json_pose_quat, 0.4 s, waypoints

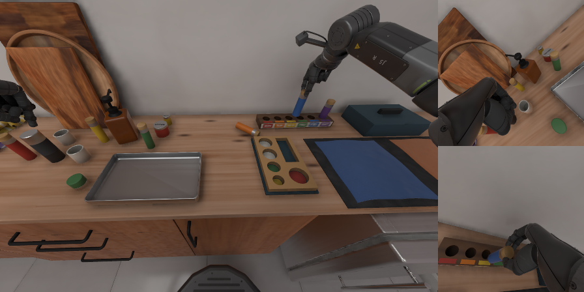R 693 -335 168, -1 1 -100, 95 -33 -1, 21, tips 15 27 124, 24 64 125, 6 63 125, -10 43 56, -22 42 51. L 448 479 193, -1 0 -100, -100 9 1, 0, tips 21 -44 80, 17 -48 125, 6 -44 75, -10 -40 66, -22 -39 60. Base. Head 0 37. Camera 145 1 412, 71 0 -70, 0 -100 0
{"right": {"position": [0.693, -0.335, 0.168], "rotation": [0.005, -0.814, -0.581, 0.000], "gripper": 0.021, "thumb": [0.015, 0.027, 0.124], "index": [0.024, 0.064, 0.125], "middle": [0.006, 0.063, 0.125], "ring": [-0.010, 0.043, 0.056], "little": [-0.022, 0.042, 0.051]}, "left": {"position": [0.448, 0.479, 0.193], "rotation": [0.002, 0.676, -0.737, -0.002], "gripper": 0.000, "thumb": [0.021, -0.044, 0.080], "index": [0.017, -0.048, 0.125], "middle": [0.006, -0.044, 0.075], "ring": [-0.010, -0.040, 0.066], "little": [-0.022, -0.039, 0.060]}, "base": [0.000, 0.000, 0.000], "head": [0.000, 0.650]}

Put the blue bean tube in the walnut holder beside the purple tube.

{"right": {"position": [0.706, -0.396, 0.165], "rotation": [0.002, -0.832, -0.554, 0.001], "gripper": 0.007, "thumb": [0.016, 0.041, 0.121], "index": [0.022, 0.056, 0.123], "middle": [0.006, 0.058, 0.123], "ring": [-0.010, 0.044, 0.055]}, "left": {"index": [0.018, -0.047, 0.124], "little": [-0.023, -0.038, 0.060]}, "base": [0.000, 0.000, -0.001]}
